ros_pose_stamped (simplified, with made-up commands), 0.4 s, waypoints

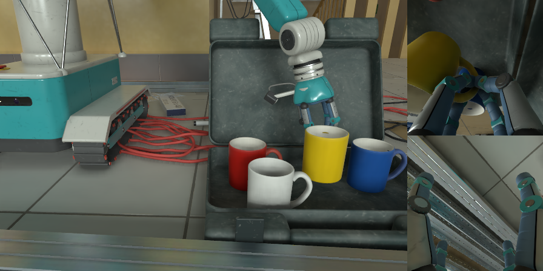R 482 19 303, 0 0 -100, 0 100 0, 126, tips 0 -73 123, 72 0 123, 0 72 123, -72 0 123. L 257 706 110, 14 26 -95, -75 -60 -27, 4, tips 0 6 120, 4 0 121, 0 -12 121, -12 0 122. Camera 892 483 339, -94 -5 -35, -5 100 -1
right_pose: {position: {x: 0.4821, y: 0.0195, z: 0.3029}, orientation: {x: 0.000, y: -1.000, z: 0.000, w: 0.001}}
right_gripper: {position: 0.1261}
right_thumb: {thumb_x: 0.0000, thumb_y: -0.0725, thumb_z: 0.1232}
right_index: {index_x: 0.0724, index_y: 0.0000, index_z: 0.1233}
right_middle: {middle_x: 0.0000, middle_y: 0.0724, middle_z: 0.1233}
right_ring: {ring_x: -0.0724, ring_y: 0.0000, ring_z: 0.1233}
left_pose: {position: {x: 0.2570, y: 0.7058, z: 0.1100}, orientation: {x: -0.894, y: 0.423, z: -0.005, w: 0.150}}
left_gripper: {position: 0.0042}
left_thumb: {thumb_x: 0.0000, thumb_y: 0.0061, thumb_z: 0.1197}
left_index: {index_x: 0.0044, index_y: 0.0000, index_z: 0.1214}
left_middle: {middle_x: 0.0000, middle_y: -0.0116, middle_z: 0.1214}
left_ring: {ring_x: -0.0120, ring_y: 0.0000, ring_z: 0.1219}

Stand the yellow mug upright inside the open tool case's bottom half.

right_pose: {position: {x: 0.4821, y: 0.0194, z: 0.3030}, orientation: {x: 0.000, y: -1.000, z: 0.000, w: 0.001}}
left_pose: {position: {x: 0.2575, y: 0.7058, z: 0.0780}, orientation: {x: -0.894, y: 0.422, z: -0.006, w: 0.151}}
left_gripper: {position: 0.0000}
left_thumb: {thumb_x: 0.0000, thumb_y: -0.0187, thumb_z: 0.0980}
left_index: {index_x: -0.0266, index_y: 0.0050, index_z: 0.0924}
left_middle: {middle_x: -0.0040, middle_y: 0.0184, middle_z: 0.0984}
left_ring: {ring_x: 0.0290, ring_y: 0.0040, ring_z: 0.0789}
